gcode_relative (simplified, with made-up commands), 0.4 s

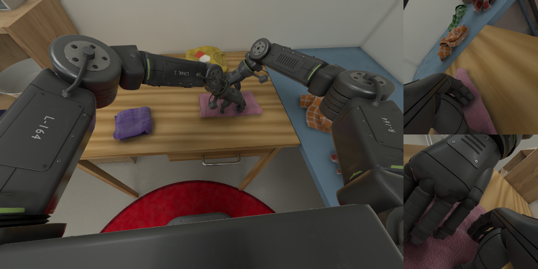R 601 -165 797, 1 1 -100, 1 100 1, 50, tips 12 8 104, 17 70 105, 3 70 105, -11 68 102, -23 67 92. L 516 -165 797, 10 -2 -100, 1 100 -2, 52, tips 12 -4 104, 17 -69 105, 3 -68 105, -10 -69 102, -23 -61 92. Base. Head -6 57. Camera 122 -8 1264, 54 -5 -84, -10 -100 0

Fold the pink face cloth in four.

T1 G91 G1 X0.8 Y-0.2 Z-0.9 A0.0 B0.0 C0.0 S36.3
T1 M100 (thumb) 0.4 3.3 0.0
T1 M100 (index) 0.0 -4.7 0.0
T1 M100 (middle) 0.0 -5.0 -0.1
T1 M100 (ring) 0.0 -5.9 0.0
T1 M100 (little) -0.1 -6.1 0.0
T2 G91 G1 X0.0 Y0.2 Z-0.4 A0.0 B0.0 C0.0 S38.3
T2 M100 (thumb) 0.1 -2.7 -0.1
T2 M100 (index) 0.4 4.6 0.0
T2 M100 (middle) 0.0 5.0 0.0
T2 M100 (ring) 0.0 6.0 0.0
T2 M100 (little) -0.1 6.2 0.0
